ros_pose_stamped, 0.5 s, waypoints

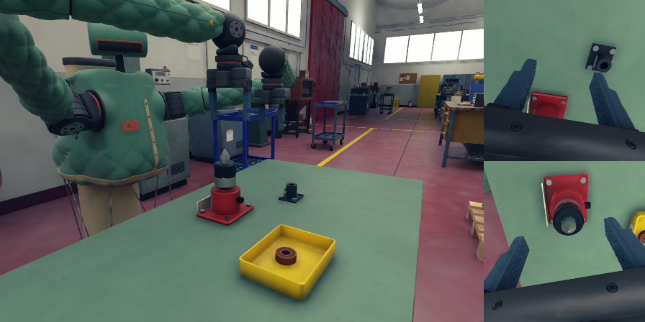R 686 -97 268, 0 0 -100, 98 20 0, 85. L 695 119 217, 0 0 -100, 100 -2 0, 60. Base. Camera 1147 -707 337, -55 80 -25, 82 57 -1
right_pose: {position: {x: 0.6864, y: -0.0969, z: 0.2678}, orientation: {x: 0.632, y: 0.775, z: 0.001, w: 0.002}}
right_gripper: {position: 0.0846}
left_pose: {position: {x: 0.6950, y: 0.1187, z: 0.2174}, orientation: {x: 0.713, y: 0.701, z: -0.002, w: 0.001}}
left_gripper: {position: 0.0602}
base: {forward: 0.0000, left: 0.0000, turn_left: 0.000}

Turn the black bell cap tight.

finished: true
